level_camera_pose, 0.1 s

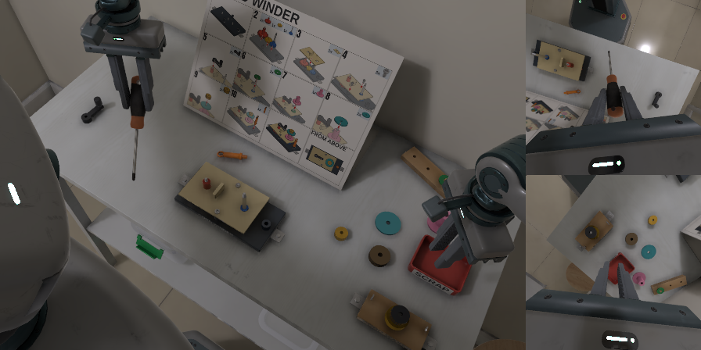R 318 722 302, 0 100 0, -9 0 100, 20. L -222 688 594, -1 99 -17, -99 1 11, 33. Base. Camera 850, 2 85 53, 100 -3 0
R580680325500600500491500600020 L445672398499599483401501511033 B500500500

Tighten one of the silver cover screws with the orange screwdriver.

L462665396507599507422501562023
